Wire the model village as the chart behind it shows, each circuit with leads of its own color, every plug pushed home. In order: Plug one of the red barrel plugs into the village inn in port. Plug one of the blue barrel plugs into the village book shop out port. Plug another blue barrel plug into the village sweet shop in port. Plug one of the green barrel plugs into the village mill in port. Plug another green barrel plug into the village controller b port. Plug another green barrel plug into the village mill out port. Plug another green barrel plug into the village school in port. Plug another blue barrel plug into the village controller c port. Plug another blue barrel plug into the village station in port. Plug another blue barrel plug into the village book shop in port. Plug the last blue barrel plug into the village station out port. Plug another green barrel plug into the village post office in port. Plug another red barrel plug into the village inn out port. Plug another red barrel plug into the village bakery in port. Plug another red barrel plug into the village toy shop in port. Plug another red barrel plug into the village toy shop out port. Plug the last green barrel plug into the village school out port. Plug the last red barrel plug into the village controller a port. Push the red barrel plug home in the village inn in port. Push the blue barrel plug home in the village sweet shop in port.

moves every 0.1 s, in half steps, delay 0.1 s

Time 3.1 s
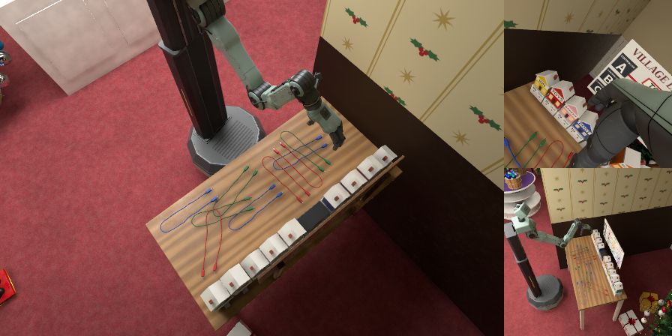C567 R560776407500600500578500438115t519487648i527625649m505626650r484626645e500788460

hold
Rm500498500
Ri497500500m500477498r500488501
Ri495500500m501448482r500451492
Ri493500499m502435455r502430465
Rm502452449r503439437
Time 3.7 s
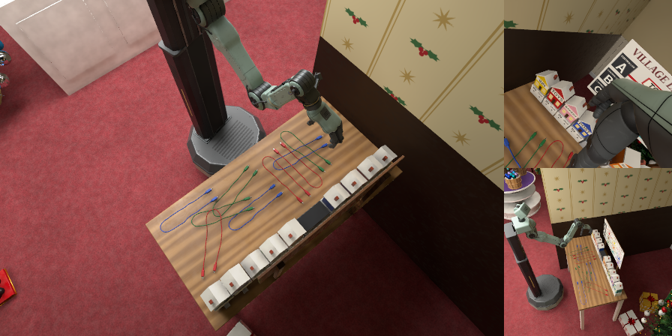C567 R560776407500600500578500438100t519487648i524624649m506587641r483593643e500788460

Rm502479463r504471444
Rm501495485
Rm501498492r500500491
Ri500501500m500500494
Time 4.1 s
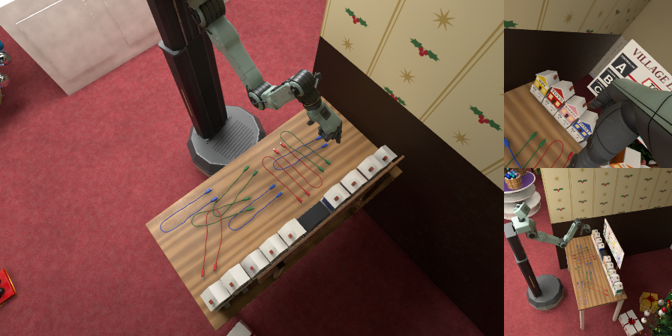C567 R560776407500600500578500438081t520487647i520621650m508553595r487548581e500788460

R497506497502504500500t500503501i500497500m500500496
R492518492501512498500t500507501i500494500
R486536483505526495500t500510501i500491500
R478556474508540492500t500511500i500490500
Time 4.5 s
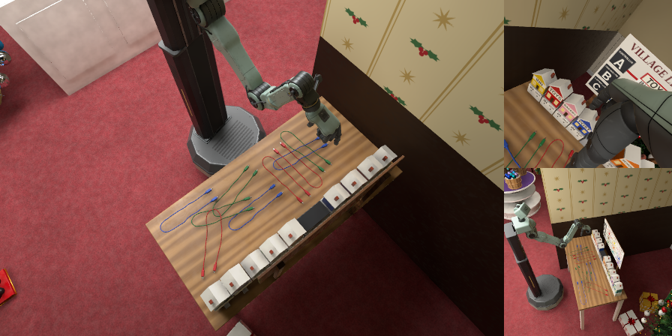C567 R559779406501600501574500432073t520492649i520616650m508553590r487548580e499790460

R470572468508550490500t500510500i500490500
R467580465507556488500t500511500i500489498
R465584463507560488500t500510500i500489492
R465586463505560486500t500510496i501489487
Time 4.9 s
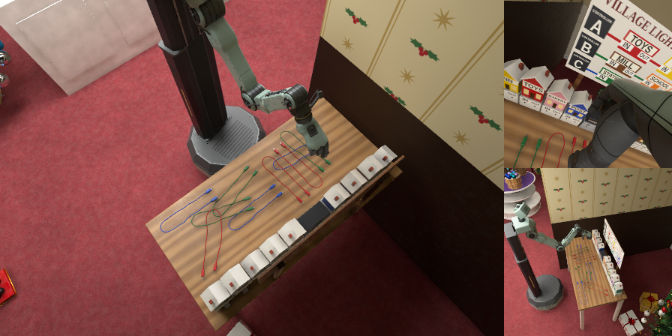C567 R552797398513599506536501407050t520507649i520599647m508552590r487548580e490801468

R465586463503560485500t500511488i501491483
R465586465503562485500t501510484i502491488
R466586467501562485500t502508484i502491494
R466586467496560484500t502508490i502490498
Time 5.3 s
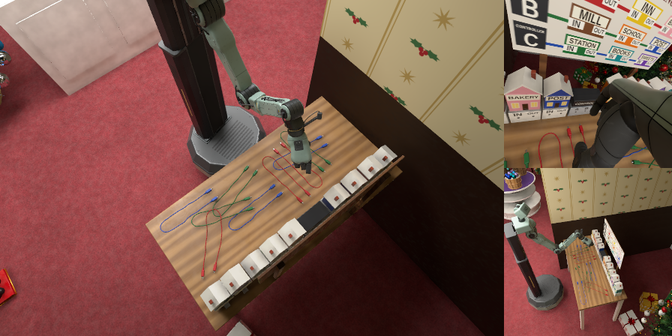C567 R546814390525597501496502400032t521519636i522588631m508552590r487548580e485808474

R466586467494560485500t501509496i501495500
R466586467494560485500t500510499i500495500
R470582468493558487500i500496500
R473576471493554487500t500503500
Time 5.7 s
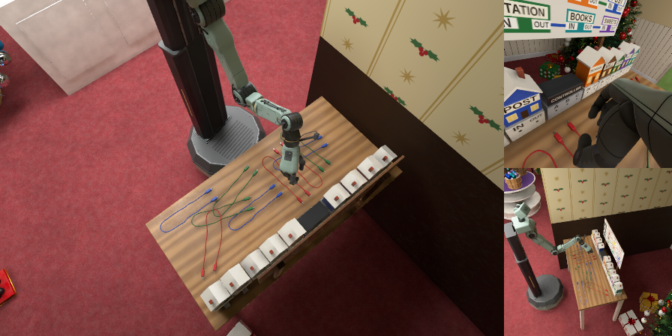C567 R537835381533593483448503414016t522531629i523579631m508552590r487548580e479813481

R478560478494542491500
R487540487495528495500t500501500
R494520493495516497500t500503499
Rt500502499
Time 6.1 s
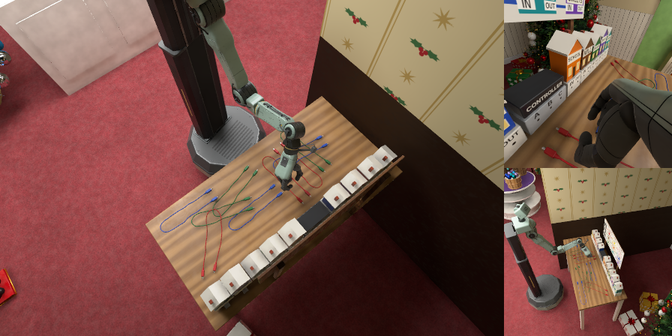C567 R534844377533590472431503428014t522533629i523578630m508552590r487548580e479813482

R500500500t501502499i501496499m500500499r500500499
Rt500501500i500499500m500500499
Rt500501500i500498500
Ri500502501m500500501 B502500497
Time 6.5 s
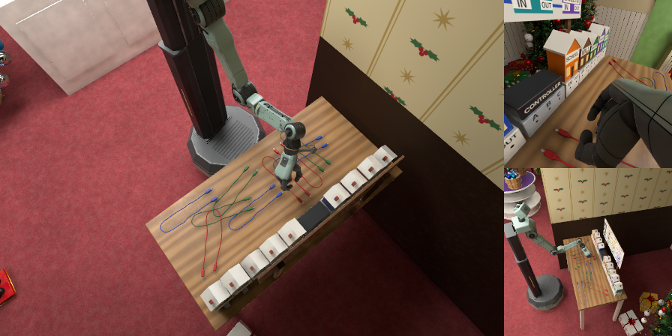C567 R534845377533590471430503429010t522535628i524576630m508552589r487548579e480814482

Rm500500501r500500501 B506500491
B511500482
B516500473
R499502496 B521499464
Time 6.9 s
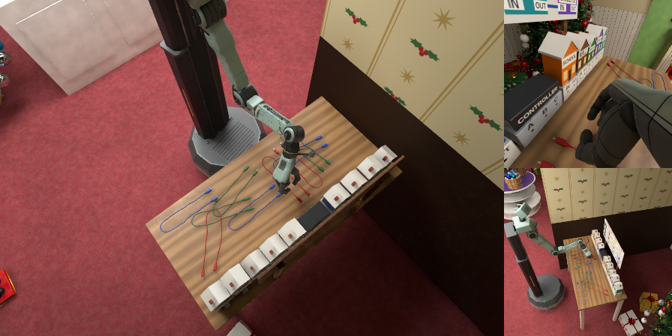C567 R531844372532590470427503432010t522536628i524577631m508552590r487548580e480814479

B526499456
R498500499500502500500 B531499451
B534498446
R501502498 B536498440
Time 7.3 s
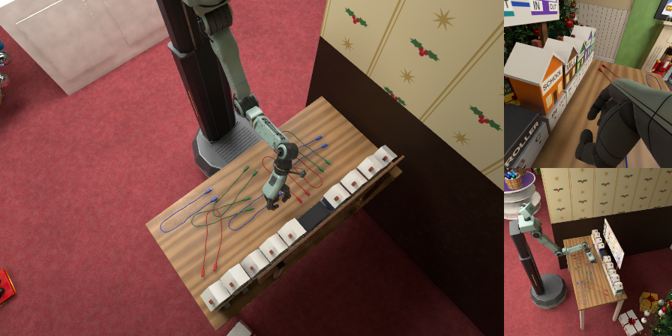C567 R516844351527590465418503443010t522536628i524577631m508552590r487548580e481814466

B537498439
B539498437
R498500500 B539497435
B539497436
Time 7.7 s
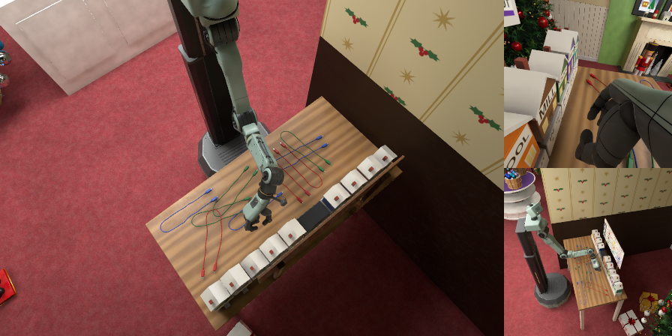C567 R487844323518590460407503463010t522536628i524577631m508552590r487548580e479813441

B537498441
B535498445
B532498447
B529498453
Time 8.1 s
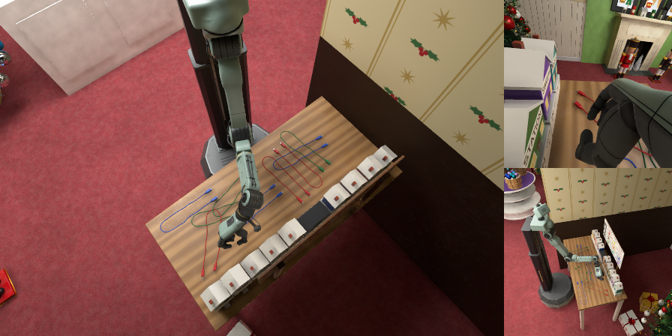C567 R464845308512590458403503478010t522536628i524577631m508552590r487548580e475813427

B524499462
B519499470
R503498503500500500500 B514499476
B509499485
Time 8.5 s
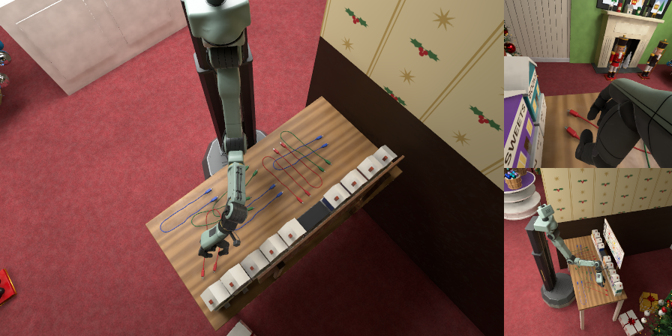C567 R446845299507590457401503489010t522536628i524577631m508552590r487548580e469813415

R502498501 B504500494
hold
hold
hold
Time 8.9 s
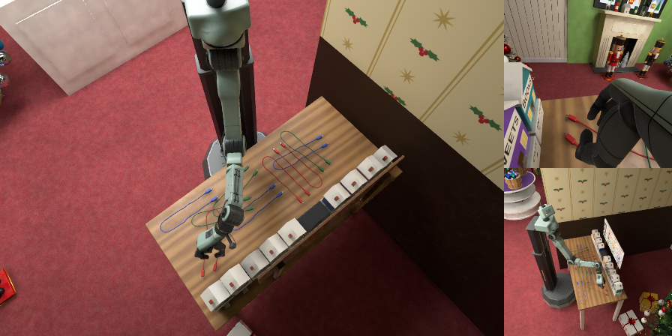C567 R443844298507590457400503491010t522536628i524577631m508552590r487548580e468813413

hold
hold
R492506502498504500500
R482516504494510501500
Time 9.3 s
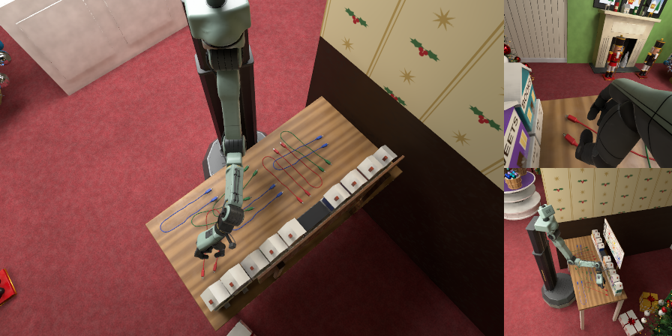C567 R442845298506590456400503492010t522536628i524577631m508552590r487548580e468814413

R468530505490516502500
R456540506488522503500
R450542508486526503500
R452540507486526503500
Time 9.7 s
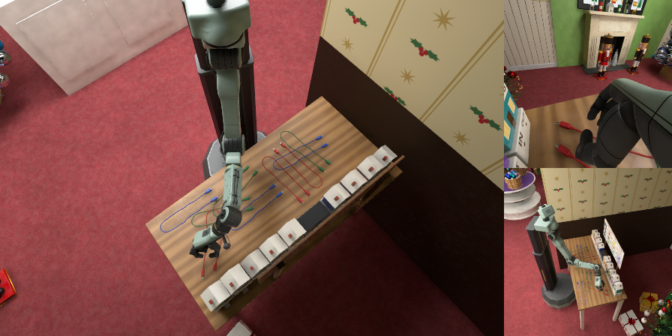C567 R435852298499587450400501505010t522536628i524577631m508552590r487548580e467814415

R465532506490520502500
R480520503495512503500
R492508502497506503500
R498502500
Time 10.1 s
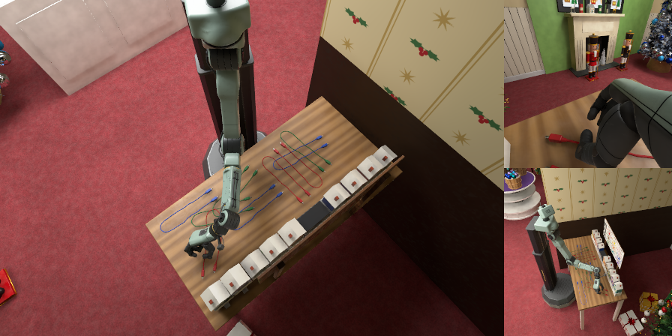C567 R428858299490583445402500518010t522536628i524577631m508552590r487548580e466815415

hold
hold
R500504492500500498500t500498501i499502500
R502508481t500497501i499503500
R503516469501500496500t500497500
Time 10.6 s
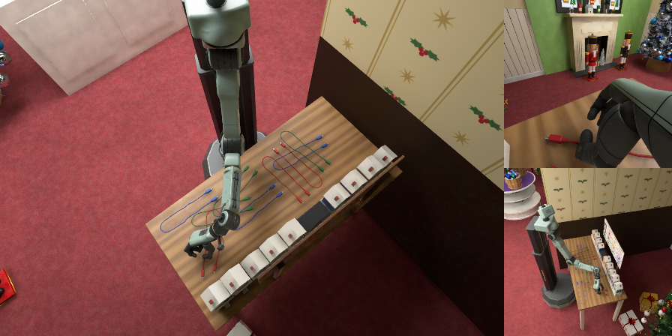C567 R428858299490583445402500518011t522535628i524578631m508552590r487548580e466814414

R504520456501498494500
R505522452
R503524452499500496500
R503522460499500496500
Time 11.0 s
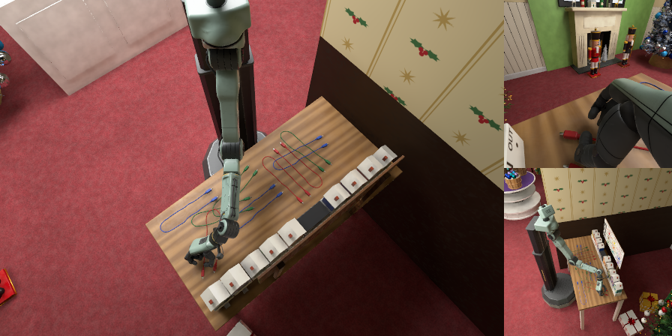C567 R428862290493583445402503517015t522532628i523580631m508552590r487548580e466809405

R502520473501500496500
R501516485
R499510494
hold
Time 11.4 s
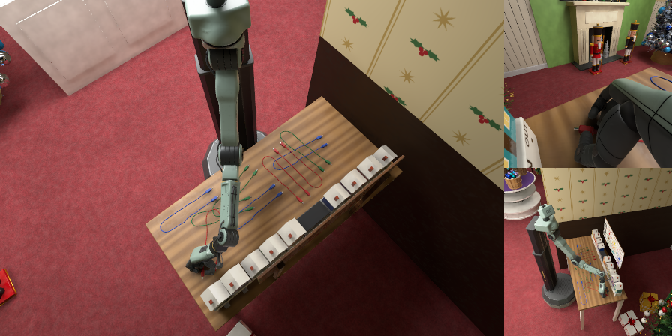C567 R429867283495583445402506518015t522532628i523580631m508552590r487548580e465803397

hold
R502500500
hold
hold
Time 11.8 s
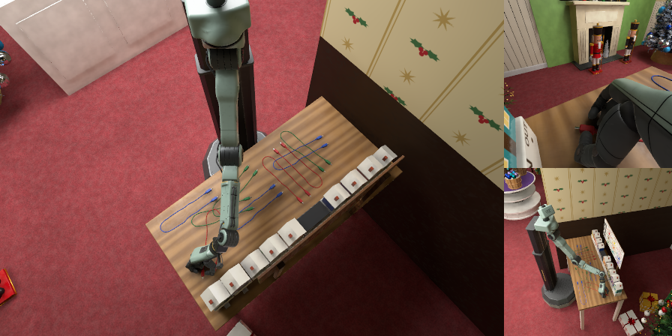C567 R429868283495583445402506518015t522532628i523580631m508552590r487548580e465802396

R500504500
R500508500
R500508500
R500508500498500500500
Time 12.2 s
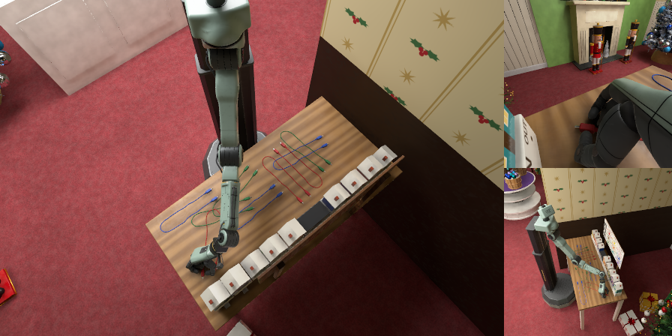C567 R429869283495583445402506518015t522532628i523580631m508552590r487548580e465802396

R500512500
R500500500500500500500
hold
Rr500500499
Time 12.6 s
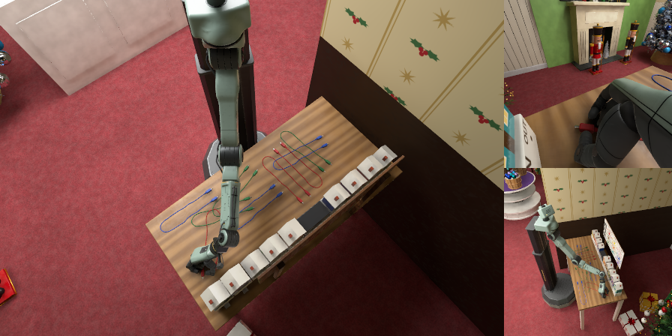C567 R429868283495583445402505518015t522532628i523580631m508552590r487548580e466802396

hold
hold
hold
Rt500502500i501497499
Rt500505500i501494499r500500501
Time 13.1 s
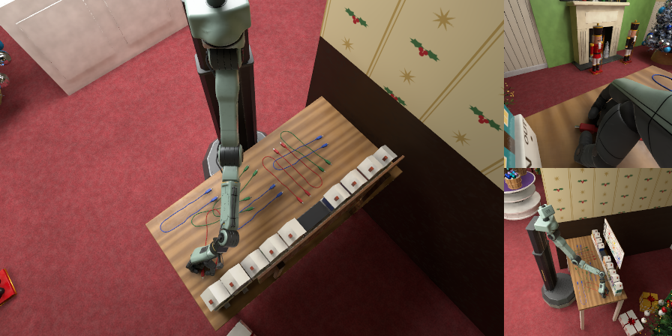C567 R429869283495583445402506518015t522533628i523580631m508552590r487548579e465802396

Ri501495500
Ri500495500
Ri500496500
Rt499501500i500495500
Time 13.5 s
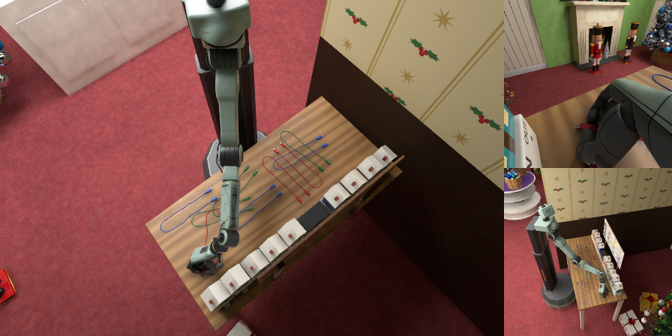C567 R429869283495583445402506518007t523537628i524573630m508552590r487548580e466802396

Rt500502500i501495500
Rt500503500i501495500
Rt500503500i501495500
Rt500500499i500499500
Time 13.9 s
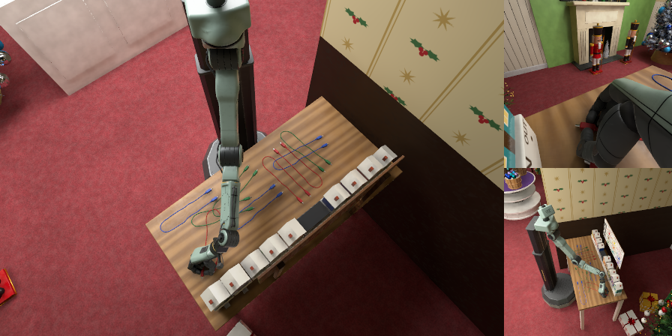C567 R429869283495583445402506518003t522539629i525569631m508552590r487548580e466802396

Rt501506497i501494496m500500498r500500498
Rt501513493i502488492m500499496r500500496
R500498500t501514494
R500492500t501512495i502488494m500500496r500500496
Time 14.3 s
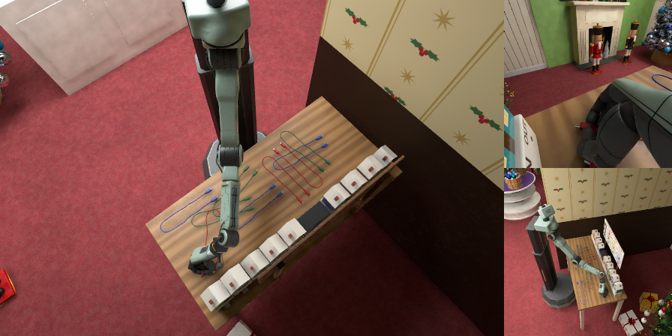C567 R429869283495583445402506518000t522540628i525567630m508552587r487548577e465802396

R500482500t501511496m500500496r500500497
R500468502t501507497i502492496m500500496r500500497
R497456505t501507497m500500496r500500497
R490446511499504502500t501508497m500500496r500501497
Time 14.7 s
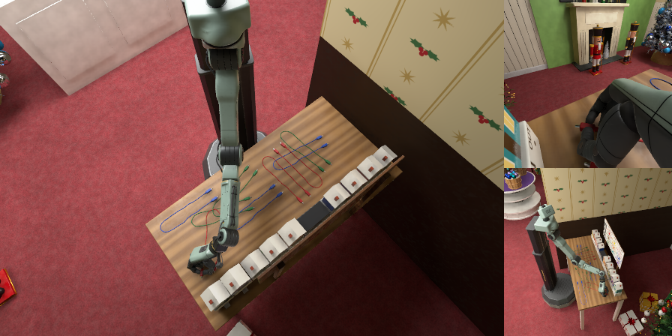C567 R429863283495583445402506518000t522540628i525567631m508552582r487548573e466803397

R480438521499510504500t501510496i501490494m500500496r500501497
R472436537497518507500t501511495i501489493m500500497r500501497
R466432549494522510500t501513494i502487492m500501497r500501497
R464432558492524508500t502515493i503485491
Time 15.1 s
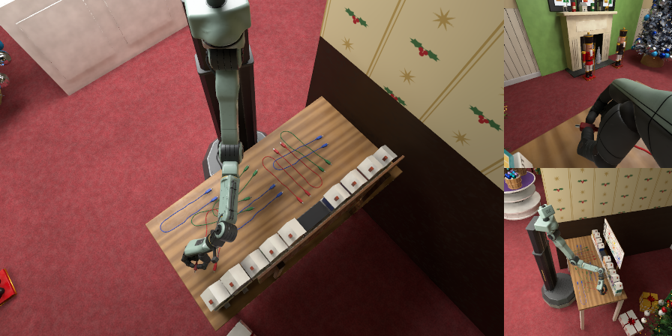C567 R423847291485581444404502529000t522540628i524567631m508552577r487550569e465808404

R461432563487524507500t502517492i503484490m500502499r500502499
R462434566485524506500i504484490m500501499r499502499
R464434566481522505500
R464430566476520504500t502516492i502483489
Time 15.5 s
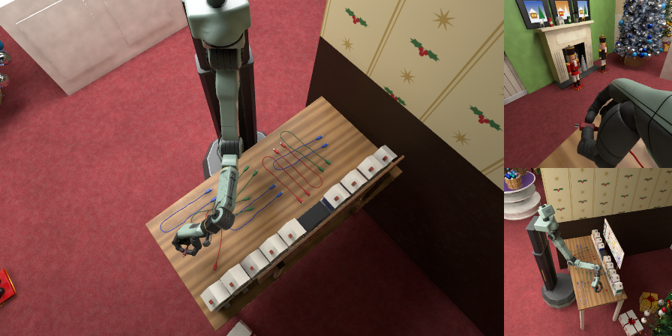C567 R415834303473575439410502543001t522541628i524568631m508554576r486552568e465812410

R470428565474520502500
R481420560469516501500
R495412550465510500500
R515406538463504499500
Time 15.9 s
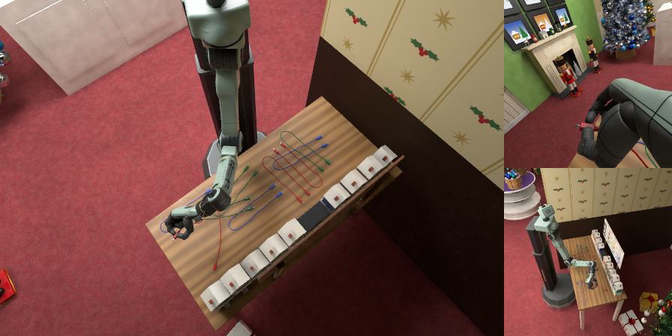C567 R410816317465560428415512552000t522541628i525568631m508554576r486552567e464817420

R529402528460498497500
R536400522460496495500
R538398520460494495500
R539398517459492493500
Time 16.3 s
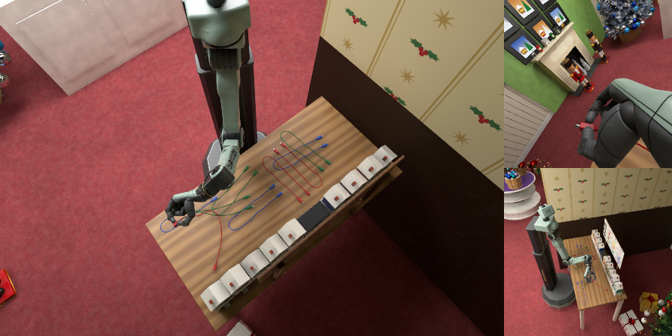C567 R416793322467537413416530544000t522541628i525568631m508554576r486552567e466820427

R539398517459492491500
R537398518461492491500
R539400517463490490500
R539400517463490490500
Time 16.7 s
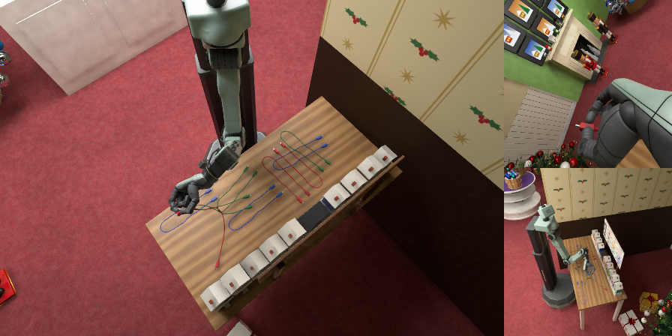C567 R425769326475512404416547528000t522541628i525568631m508554576r486552567e467820427

R539398516463492490500
R536398514463492490500
R536398512465492490500
R537398508467496489500
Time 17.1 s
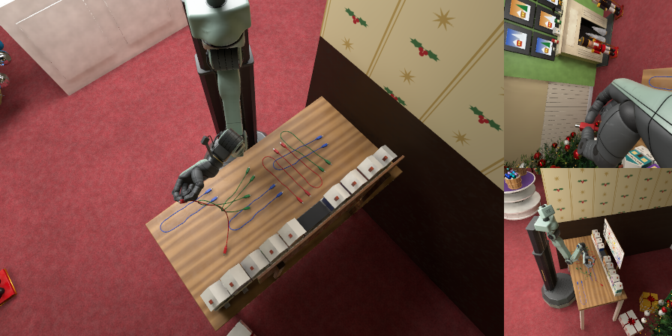C567 R434746330481486403419558508000t522541628i525568631m508554576r486552567e470817420

R536396506467498489500
R539396507466500487500t503514493i502485490
R539396509468500485500t503512495i502487492
R540396513468500485500t502507497i500491494m500501499r500500499
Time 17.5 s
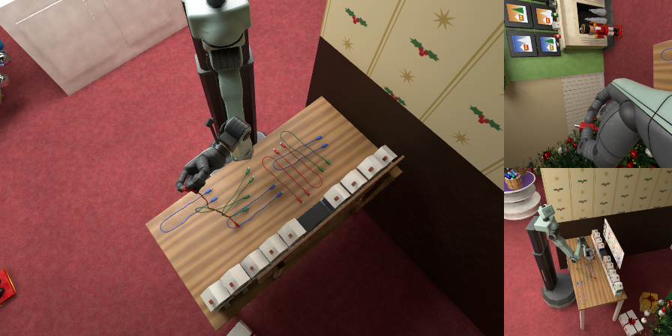C567 R442721332479464409425566491000t523541628i527567631m508554576r486552567e476810407

R541398515470496485500t500508497i498491496
R541398515469492483500t501509496i501491495
R541396517469488481500m500500501
R541398517471486480500t501511495i502489494r500500501
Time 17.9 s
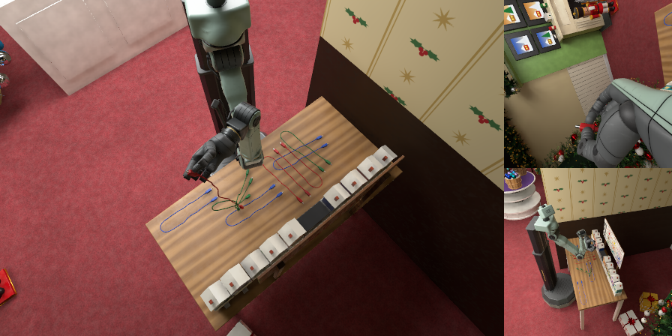C567 R452695336476445420437571469001t522541629i526567631m508555575r486552566e489792389

R539400517473482482500t502513494i502487493
R537406518476480485500t501511495i501489494
R531420517479482489500t501509496i501490495
R523444511484486493500
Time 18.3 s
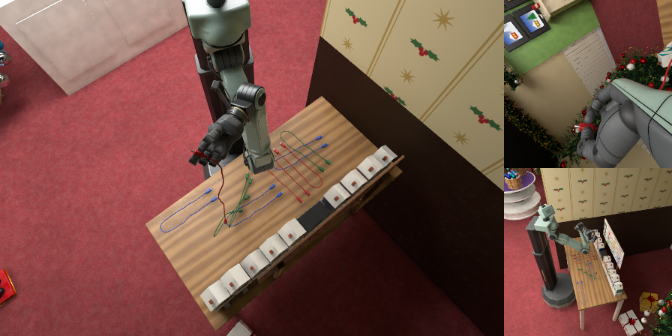C567 R460676340478435427450571451001t522541629i526567631m508555576r486552567e496778380

R514468505491492496500t502510496i502489494
R505486503496496499500t502509496i502490495
hold
R500500500
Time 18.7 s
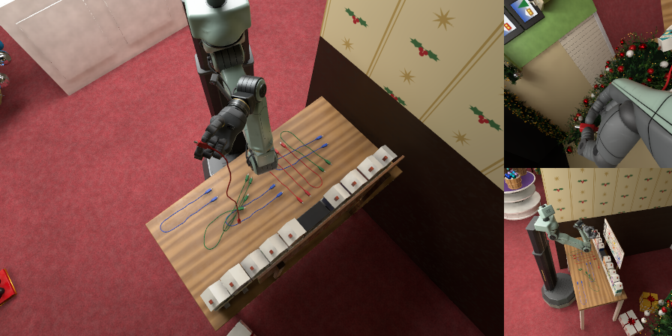C567 R463669341480431430455569444001t522541629i525567632m508555576r486552567e499772377

hold
R500500500
hold
hold
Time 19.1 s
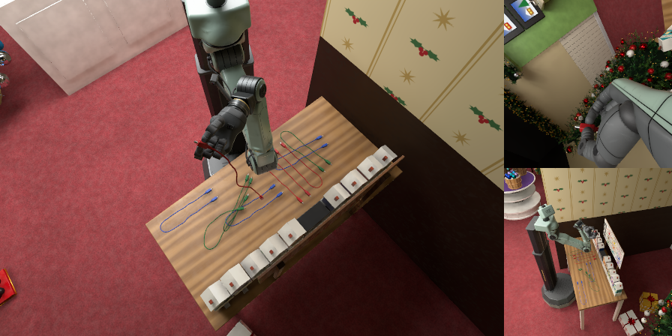C567 R463669341481431430455569444001t522541629i525567632m508555576r486552567e499772377

hold
hold
hold
hold
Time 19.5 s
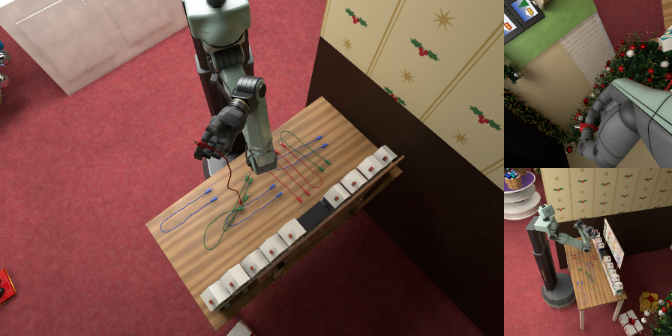C567 R463669341481431430455569444001t522541629i525567632m508555576r486552567e499772377

hold
hold
hold
hold
